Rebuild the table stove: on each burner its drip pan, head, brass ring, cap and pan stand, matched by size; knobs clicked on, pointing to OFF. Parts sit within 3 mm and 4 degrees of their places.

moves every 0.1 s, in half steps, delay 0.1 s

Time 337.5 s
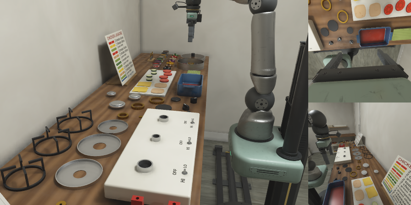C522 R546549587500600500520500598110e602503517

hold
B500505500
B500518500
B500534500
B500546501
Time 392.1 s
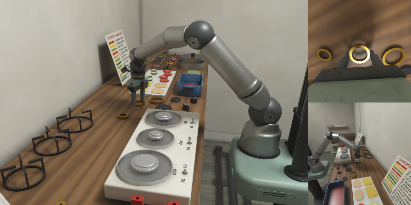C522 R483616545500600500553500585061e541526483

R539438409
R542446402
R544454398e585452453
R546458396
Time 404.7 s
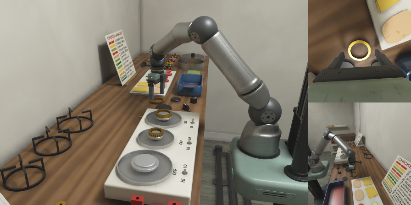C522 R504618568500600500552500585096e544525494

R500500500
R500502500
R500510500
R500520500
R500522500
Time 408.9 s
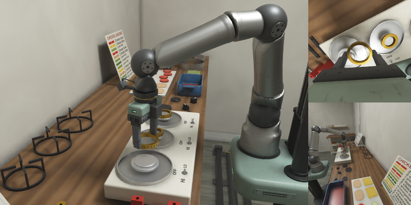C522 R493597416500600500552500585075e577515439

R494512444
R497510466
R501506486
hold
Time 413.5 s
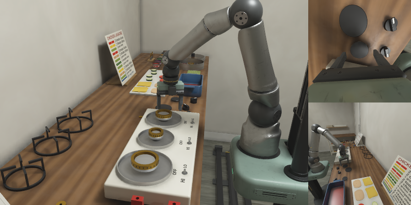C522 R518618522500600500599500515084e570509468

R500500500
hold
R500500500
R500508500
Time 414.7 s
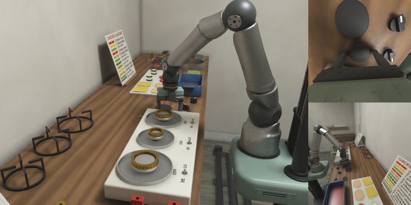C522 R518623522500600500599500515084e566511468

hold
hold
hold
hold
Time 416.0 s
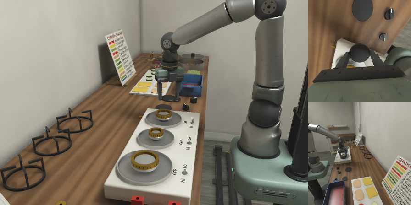C522 R514596503500600500595500531065e594502479

R484492401500474500500
R490506419498480500500
R492514444498486500500
R492516471498492500500
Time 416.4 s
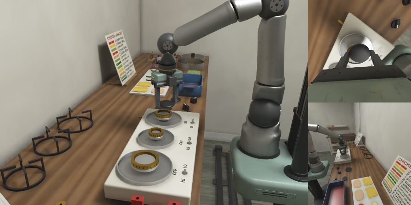C522 R511596486500600500589500546065e595502478

R493510489
hold
hold
R500500500
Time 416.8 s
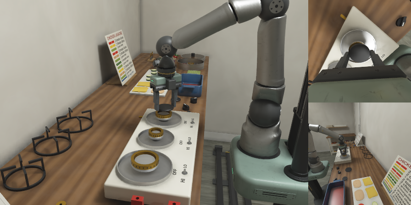C522 R511597484500600499588500547065e593503475

hold
hold
R496504496
R491510493
R492512495
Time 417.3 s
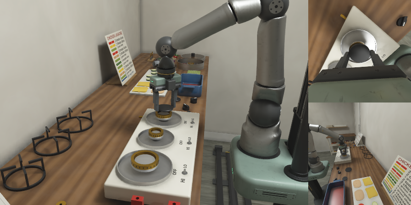C522 R510599483500600500588500547065e591503473

R496512500e490502479
R500510502e495502484
R500510498
hold
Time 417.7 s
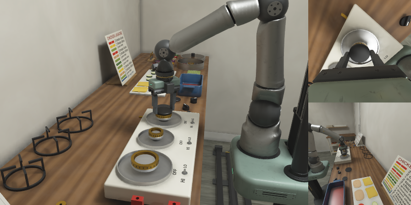C522 R509601483500600500588500547065e590504469

hold
hold
R502500500500500500512
hold
hold
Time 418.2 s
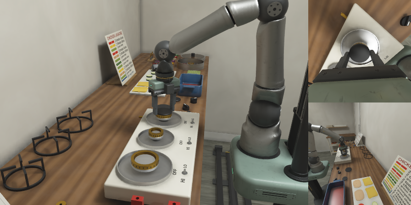C522 R509601483500600500588500547077e590503469

hold
R500490502
R500472506
R506466528502500502500
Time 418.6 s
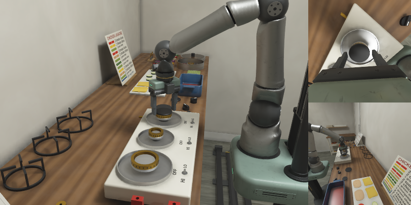C522 R509600484500600500588500547077e591503472

R513476563504500502500
R520492597504500502500
R525506616506500504500
R528518624506500504493
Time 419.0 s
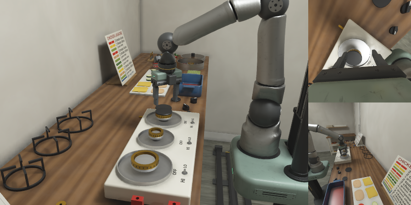C522 R513596499499600502588500547077e596502482

R528524624506500504500e466502457
R526528620508500503500e441508442
R526530622508500503500
R526534622508500501500
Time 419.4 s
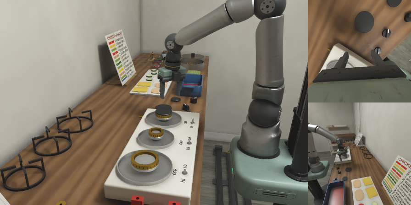C522 R519601526496600507588500547070e585504474

R526534622506500504500
R526536620506500504500
R527540618506500504500
R525538606506500504500
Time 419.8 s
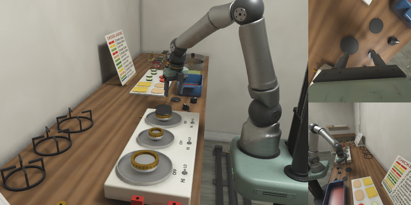C522 R525609553494599511588500548070e568509480

R521534591506500504500
R513530567e457524538
R509524541e470518524
R504516522502500500500
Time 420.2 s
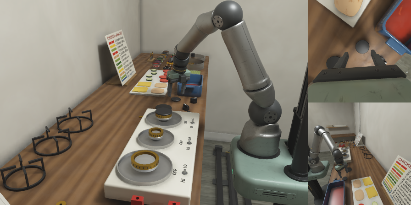C522 R529616571492599514588500548070e559514489

R503506510
R500502502
R500500500
hold
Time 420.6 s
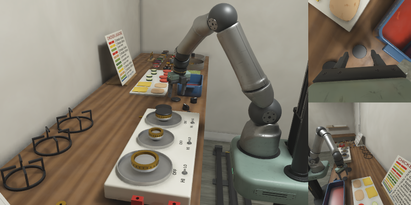C522 R529618573492599515588500548070e558514489

R500504500
R500514500
R500522500
R500522500
R500518500
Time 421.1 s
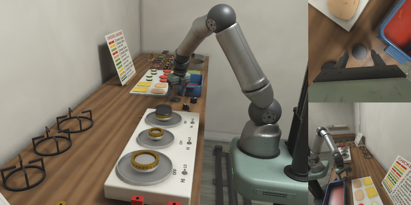C522 R529621573492599515588500548070e557516491

R500512498
R500508498
R500504500
hold
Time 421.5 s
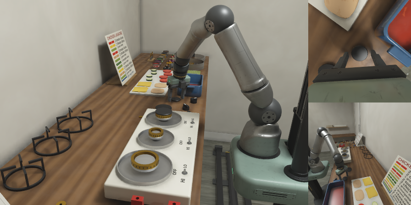C522 R529624572492599515588500548070e556516491

hold
R500500500502500500466
hold
hold
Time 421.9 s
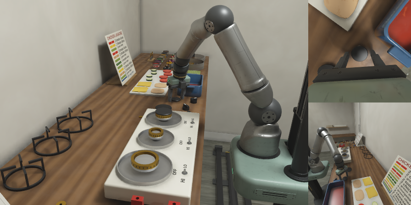C522 R529624572492598516588500548050e556516491

hold
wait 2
R497484492
R496466480500498500500
R490456449500494500500
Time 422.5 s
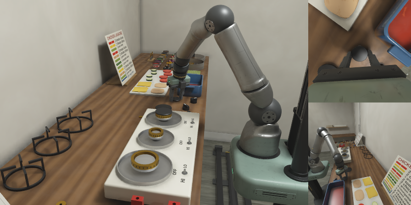C522 R529621571492598516588500548050e558514489

R481454417498490500500
R478452397500488500500
R477456391500486500500
R477458387498486500500
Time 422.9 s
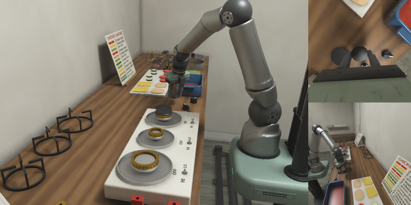C522 R525611553491598515584500555050e575506477

R475460384498486500500e620472517
R475462382500486500500
R475462382500486500500
R474464380498486500500
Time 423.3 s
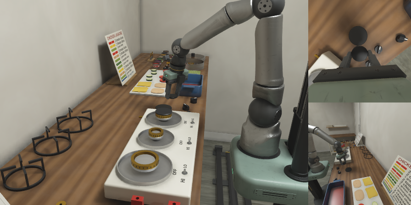C522 R519603527489598514577500563050e600502487

R474466380498486500500
R474470380500486500500
R474470378500486500500
R474474378498486500500
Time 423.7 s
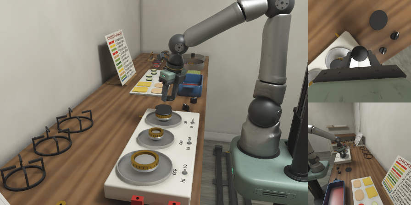C522 R514595501487598513570500571050e604502489

R474478378498486500500
R474482376500484498500
R474484376500484500500
R474494380500486500500
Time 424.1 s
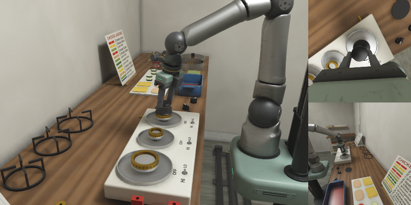C522 R508590473487598511561499579050e599502482

R477504385498486500500
R482518403498488500500
R488530427498492500500
R491532459500496500500
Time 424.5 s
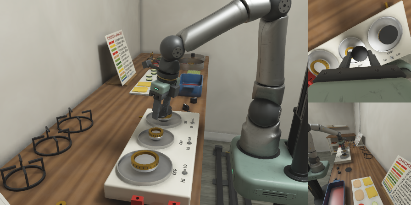C522 R504593450486598510554500584050e592503470

R493528483500498500500
R496518496
hold
hold
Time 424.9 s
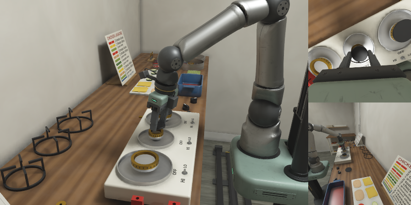C522 R503598446486599509553500585050e590504467

hold
R496504498e499502488
R492508497
R494510494
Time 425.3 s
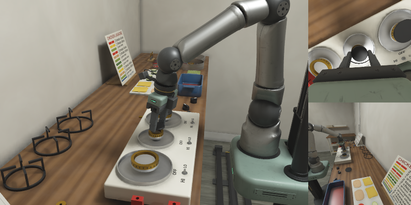C522 R502599446486599509553500585050e589504465

R498510500
R500512500
R500510500
hold
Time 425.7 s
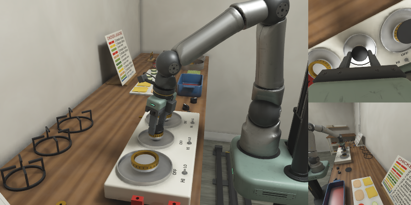C522 R501601446486599509553500585050e588504464

hold
R500500500
hold
R500500500500498500513
hold
R500500500500500500500
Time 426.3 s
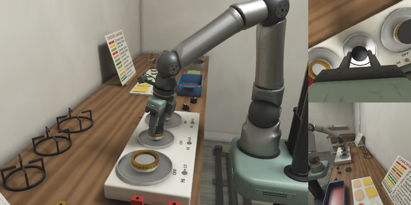C522 R501601446485599509552500585063e588504464

hold
R500498500
R500480504
R501464512
R506462546498500498500
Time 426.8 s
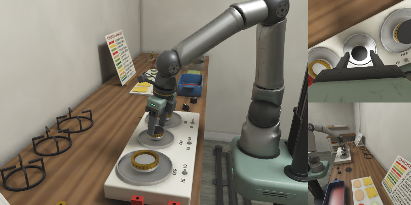C522 R501598446485599509552500585063e590504466

R509468584498500496500
R513478611498500494500
R514490621498500494535
R514500625498500494500
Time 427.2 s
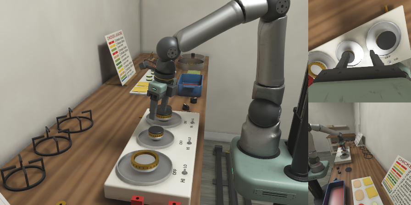C522 R503592466488599507552500585063e594502477

R514506627498500494500
R512512627498500494500
R512516627498502494500
R514520625498502494500
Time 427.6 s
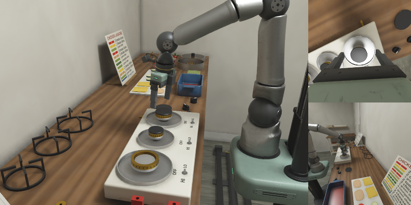C522 R506594494493600504552500585098e593502479

R514524623498500494500e448508476
R512530623498500496500e428514472
R512538619498500496500
R513546615498500494500
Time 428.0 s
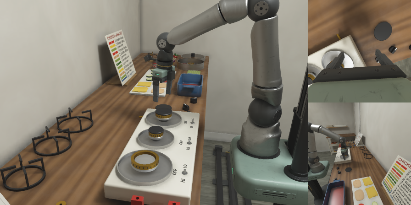C522 R509600521496600502553501585098e578506474

R510554604
R508560580500498496500
R508558556
R504546530
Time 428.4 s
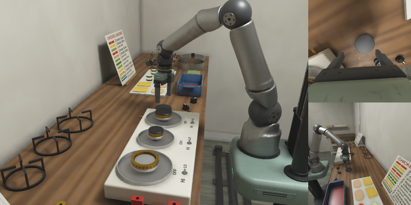C522 R512612541500600500552500585098e561512479

R501532512500500500500
R500518502
hold
hold
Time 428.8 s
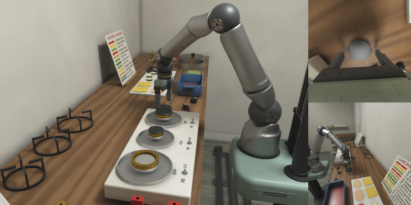C522 R512618544500600500552500585098e558514481

hold
R498508500
R498518500
R498522498
